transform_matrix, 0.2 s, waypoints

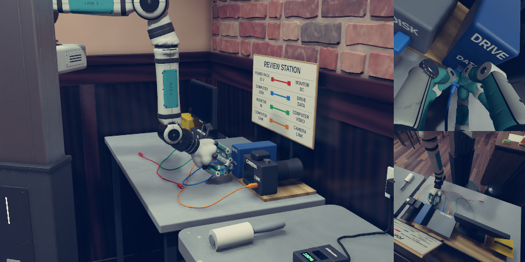R 272 -562 51, 48 -67 -57, -88 -36 -31, 7, tips 0 -10 140, 6 -2 138, 6 8 140, -3 14 142, -13 -11 143. Base. Camera -1182 -823 550, 94 24 -24, 25 -97 -1
matrix: -0.005 -0.880 0.476 0.272 -0.651 -0.358 -0.669 -0.562 0.759 -0.313 -0.571 0.051; gripper: 0.007; thumb: 0.000 -0.010 0.140; index: 0.006 -0.002 0.138; middle: 0.006 0.008 0.140; ring: -0.003 0.014 0.142; little: -0.013 -0.011 0.143
base: 0.000 0.000 0.000

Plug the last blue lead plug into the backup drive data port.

matrix: -0.015 -0.875 0.483 0.275 -0.640 -0.363 -0.678 -0.566 0.769 -0.319 -0.554 0.053; gripper: 0.000; thumb: 0.000 0.000 0.134; index: -0.008 0.002 0.127; middle: -0.006 -0.008 0.126; ring: 0.003 -0.011 0.124; little: 0.006 0.008 0.126
